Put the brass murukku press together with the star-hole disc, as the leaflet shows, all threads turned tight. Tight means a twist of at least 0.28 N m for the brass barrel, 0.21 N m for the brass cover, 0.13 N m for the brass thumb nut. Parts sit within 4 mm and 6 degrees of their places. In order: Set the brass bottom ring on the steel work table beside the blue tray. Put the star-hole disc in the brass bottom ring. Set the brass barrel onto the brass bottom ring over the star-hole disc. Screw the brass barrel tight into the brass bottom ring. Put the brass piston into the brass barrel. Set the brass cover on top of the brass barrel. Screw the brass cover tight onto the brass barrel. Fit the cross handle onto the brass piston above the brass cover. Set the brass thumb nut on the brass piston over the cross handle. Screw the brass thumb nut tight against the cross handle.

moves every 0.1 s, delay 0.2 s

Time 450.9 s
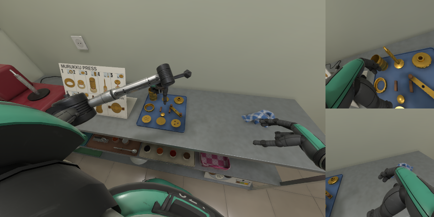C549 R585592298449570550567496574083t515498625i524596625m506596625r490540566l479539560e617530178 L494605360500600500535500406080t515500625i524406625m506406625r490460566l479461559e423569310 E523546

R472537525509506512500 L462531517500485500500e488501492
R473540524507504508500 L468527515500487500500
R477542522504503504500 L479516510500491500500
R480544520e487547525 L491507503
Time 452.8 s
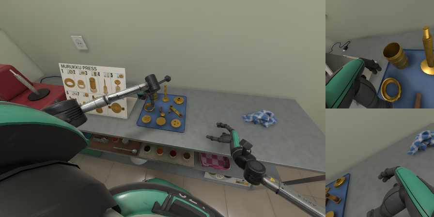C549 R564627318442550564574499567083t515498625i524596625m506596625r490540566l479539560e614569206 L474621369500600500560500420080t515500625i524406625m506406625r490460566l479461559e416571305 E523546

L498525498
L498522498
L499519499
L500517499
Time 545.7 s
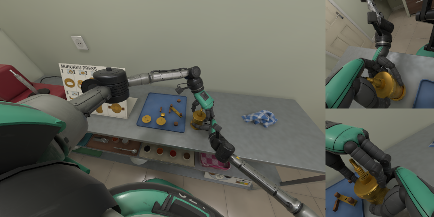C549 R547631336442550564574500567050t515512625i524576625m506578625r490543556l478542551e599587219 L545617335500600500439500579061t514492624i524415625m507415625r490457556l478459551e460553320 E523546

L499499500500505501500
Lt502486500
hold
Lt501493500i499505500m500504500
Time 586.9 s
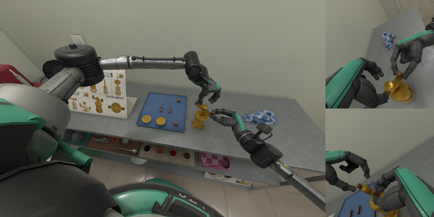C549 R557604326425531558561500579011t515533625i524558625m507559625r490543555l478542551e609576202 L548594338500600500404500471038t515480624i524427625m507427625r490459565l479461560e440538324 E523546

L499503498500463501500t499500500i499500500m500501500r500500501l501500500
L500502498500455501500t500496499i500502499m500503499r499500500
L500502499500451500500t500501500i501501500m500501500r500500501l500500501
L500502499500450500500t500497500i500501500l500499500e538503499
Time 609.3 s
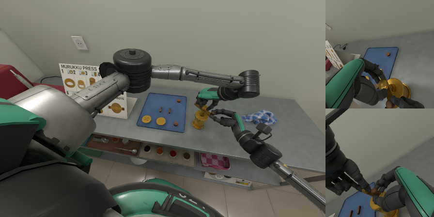C549 R557604326425531558561500579011t516533624i523559626m506559625r490543555l478542551e609576202 L548600336500600500556500417019t515471624i524437625m506437625r490460560l479460555e478539318 E523546

L499502501500553500500t502479493i498510497m500510496l500499498
L499502501500557500500t502478493m500511496r500499498
L500502501500558499500l500499499e449492508
L500502501500558499500r500499499l500499499
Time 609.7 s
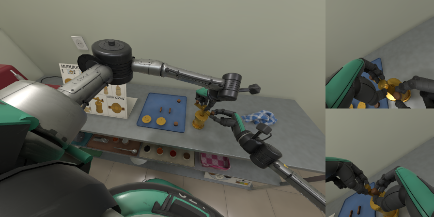C549 R557604327425531559561500579011t516533624i523559626m506559625r490543555l478542551e609576203 L548600337499600500493500400019t515471624i524437625m506438625r490459557l478459552e465535322 E523546

L500502501500555499500e461495501
L500502501500550499500e472491499
L500502500500546500500
L500501500500543500500
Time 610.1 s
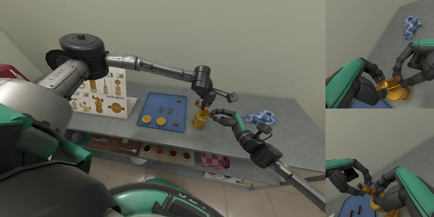C549 R557604326425531559561500579011t516533624i523559626m506559625r490543555l478542551e609576202 L548600336499600500424499435019t515471624i524437625m506438625r490458556l478458551e447532324 E523546

L500502501500540499500
Rt500514495i499492497m499493497 L500502502500539499500
L500501501500541499500e507528500
L500502500499544499500
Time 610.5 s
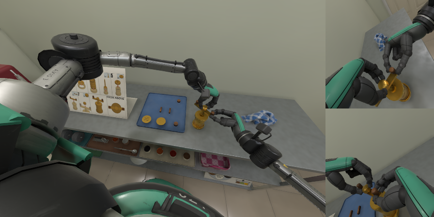C549 R557604327425531559561500579011t516533624i523559626m506559625r490543555l478542551e609576202 L548600336499600501401499490018t516471624i524437625m506438625r490458556l478458551e443532324 E523546

L500502500499548499500
L500502500500553500500
L500503499500554500500
L500503499499549500500t500478493i498511496m500510496
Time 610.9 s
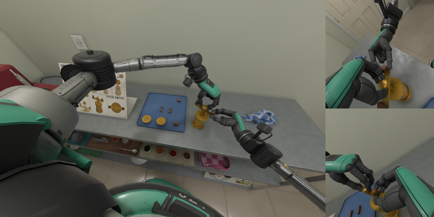C549 R557604326425531559561500579011t515533624i524558625m506559625r490543555l478542551e609576202 L548600336500600501415500552018t516471624i524437625m506438625r490458556l478458551e449542324 E523546

L499502499499537500500
L499502499500520500500
hold
hold
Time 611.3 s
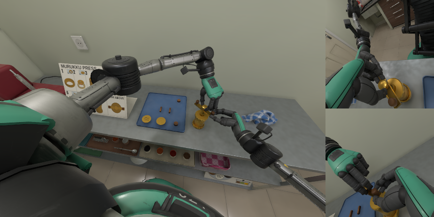C549 R557604326425531558561500579011t515533624i524558625m506559625r490543555l478542551e609576202 L548600336500600500460500592018t515471624i524437625m506438625r490458556l478458551e469545320 E523546

hold
L500501500t500486496i499506498m500506497
L500500500t500498500i500501500m500501500
L500499500t500501500i500499500m500499500
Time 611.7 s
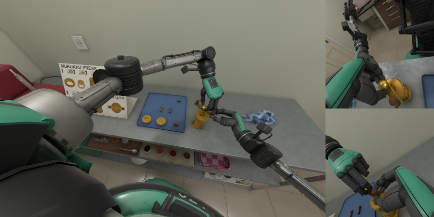C549 R557604326425531558561500579011t515533624i524558625m506559625r490543555l478542551e609576202 L548600336500600500462500593019t515471624i524437625m506438625r490458556l478458551e471544320 E523546

L499497500500498500500t500501500i500499500m500499500
L499494501500487500500t500502500i500498500m500498500e483496505
L500492501500473500500t500502500i500498500m500498500e468495509
L499493501500458500500t500503500i500496500m500497500
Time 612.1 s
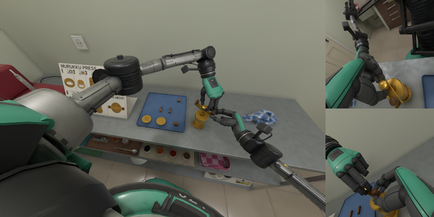C549 R557604326425531558561500579011t515533624i524558625m506559625r490543555l478542551e609576202 L548599336500600500460500592023t515473625i524435625m507435626r490458556l478458551e470544320 E523546

L499496500499449500500i500497500m500496500r500502502l500501501
L499497500499448499500r500501504l500501503
L500498500499450499500e462483502
L500499500500454499500r500501506l501501506
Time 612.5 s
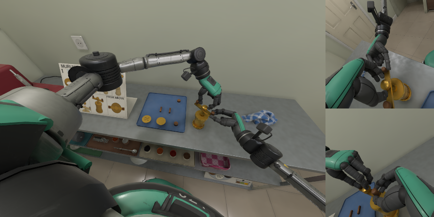C549 R557604326425531558561500579011t515533624i524558625m506559625r490543555l478542551e609576202 L548597336499600501414499551029t515476625i524432625m507432626r490459557l478459552e453543323 E523546

L500499499500457500500r500501505l501501503
L500500499499459500500r500501505l500500503e493487500
L500500499499458500500r500500502l500500502
L500501499500457500500r500500502
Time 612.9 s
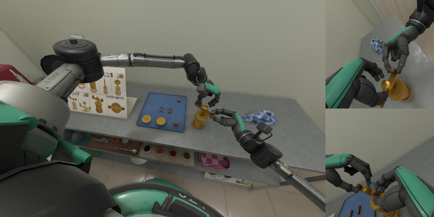C549 R557604326425531558561500579011t515533624i524558625m506559625r490543555l478542551e609576202 L548597336499600501401499489030t515476625i524431625m507431626r490460564l478460557e442535324 E523546

L501499500500454500500
L501500500500449500500
L501500500500445500500l501501501
L500499500500443500500e546504497
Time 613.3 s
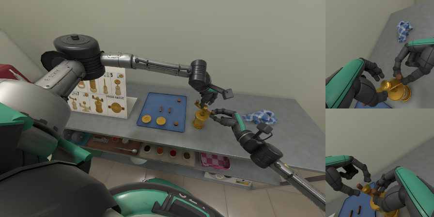C549 R557603326425531558561500579011t515533624i524558625m506559625r490543555l478542551e609576202 L548597336500600499427500432030t515476625i524431625m507431626r490460566l478460559e444533324 E523546

L500501500500443501500
L500502499500443501500
L500505498499445502500e550513487
L499507498499451502500e543509486
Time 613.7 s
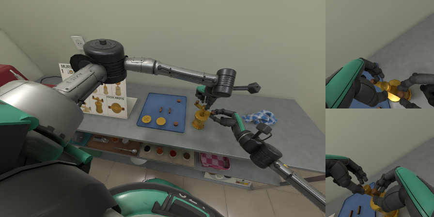C549 R557604327425531558561500579011t515533624i524558625m506559625r490543555l478542551e609576202 L548597337501600500499500400030t515476625i524431625m507431626r490460566l479461560e460535323 E523546

L499507498499461501500e534501487
L499503498500478501500e519497492
hold
L499501500
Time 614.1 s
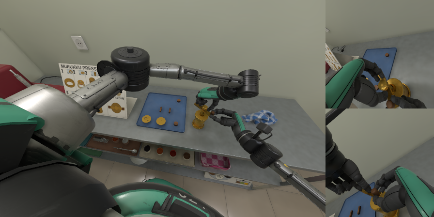C549 R557604326425531558561500579011t515533624i524558625m506559625r490543555l478542551e609576202 L548599336501600500558500419030t515476625i524431625m507431625r490460566l479461560e477539318 E523546

L500500500499500500500
hold
hold
L500500500t500495500i499504500m500504500
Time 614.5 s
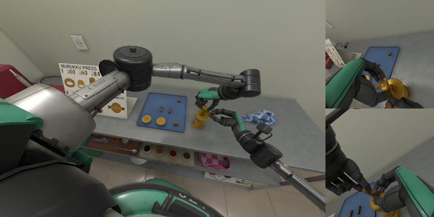C549 R557604326425531558561500579011t515533624i524558625m506559625r490543555l478542551e609576202 L548599336500600500560500420030t515476625i524431625m507431626r490460566l479461560e479538317 E523546

Rt502515496m500494498 Lt500494500i499505500m500506500
Lt500494500i500505500
Lt500499500i500505500m500506500
Lt501496499i500501500m500502499
Lt501487496i499505498m499505497r500500498l500499498
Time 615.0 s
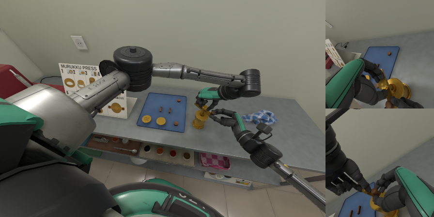C549 R557604326425531558561500579011t515533625i524558625m506559625r490543555l478542551e609576202 L548599336500600500560500420022t515473625i524435626m507435626r490460566l479461560e479538317 E523546

Lt502478493i498508497m499508496r500500497l500500497
Lt503476492i498511497m499510496
Li498511496r500500497l501500497
L500500500i499512496r500500497
L500501500500504500500r500500497l501499498
